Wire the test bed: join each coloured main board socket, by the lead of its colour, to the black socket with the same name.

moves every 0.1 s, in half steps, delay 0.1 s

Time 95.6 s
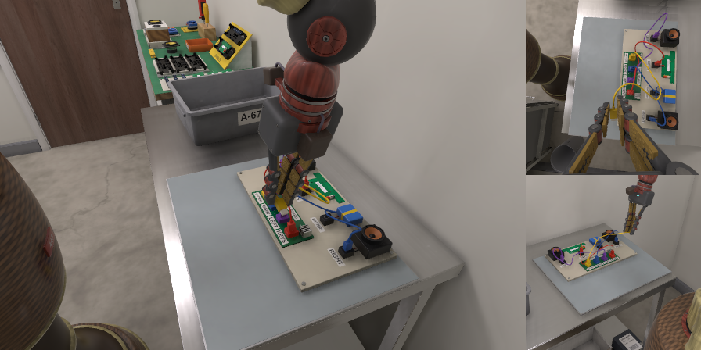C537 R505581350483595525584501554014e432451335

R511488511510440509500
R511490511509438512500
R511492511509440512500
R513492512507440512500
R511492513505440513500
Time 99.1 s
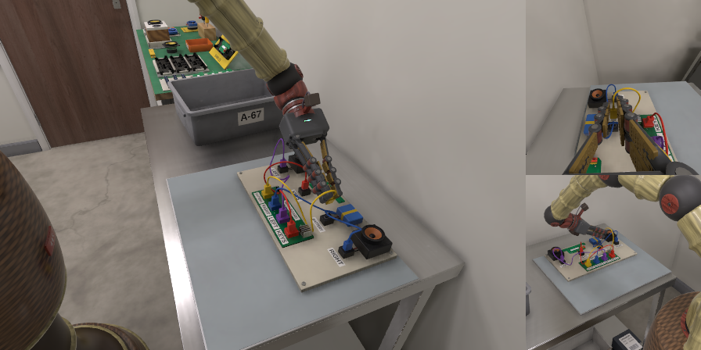C537 R531601374531554422407500463014e443491389

hold
hold
hold
R496498484
R494502472
R489510466
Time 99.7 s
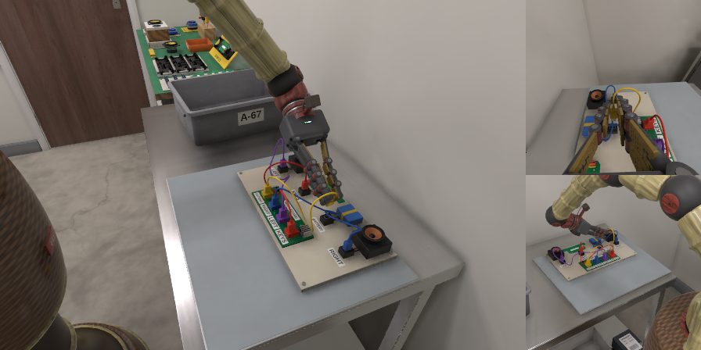C537 R531601372531554422407500463014e443491388

R485518467
R487524477
R491528488
R501528497
R509524501
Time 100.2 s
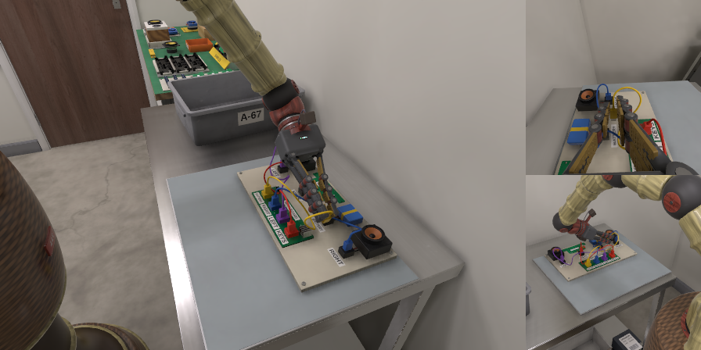C537 R529608366531554422407500463014e444492386

R515512505
R517502506
R518494508
R514492510
R508486510
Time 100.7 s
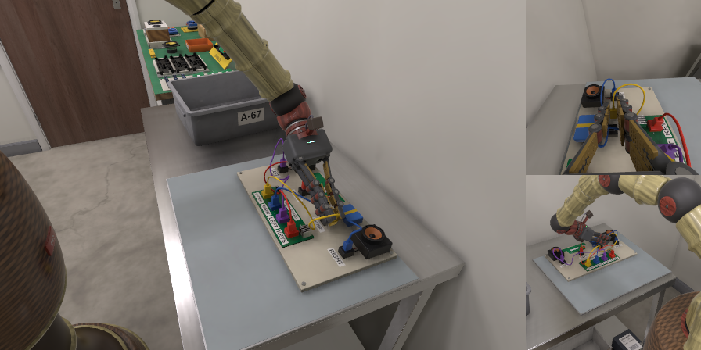C537 R533611368530554422407499464014e446498387

R501484508
R493486509
R489490511
R490492512
R492496512
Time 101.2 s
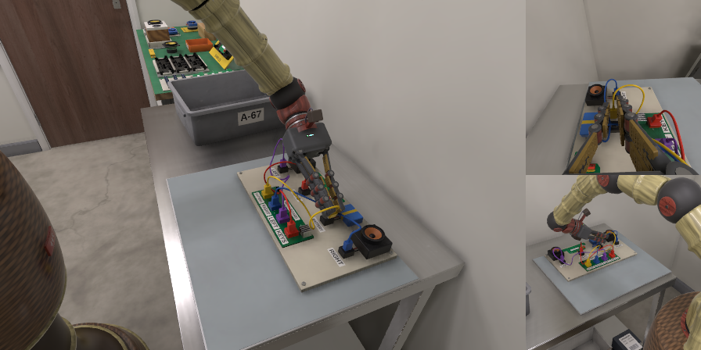C537 R533608372531554422407500463014e445497388

Re508504510
hold
R499496496
hold
hold
hold
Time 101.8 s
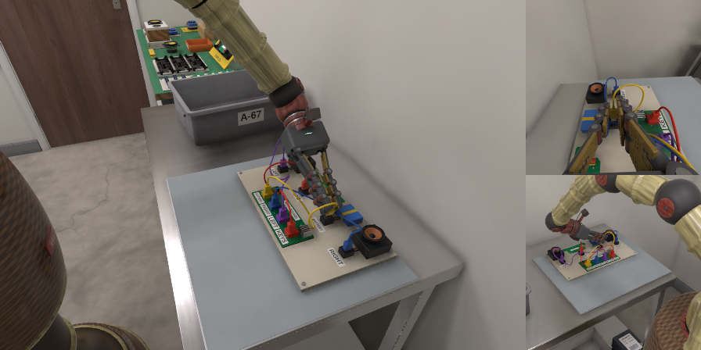C537 R532608373531554422407500463014e445496389

R497496499
hold
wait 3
R499498496
R499504496
R497508497
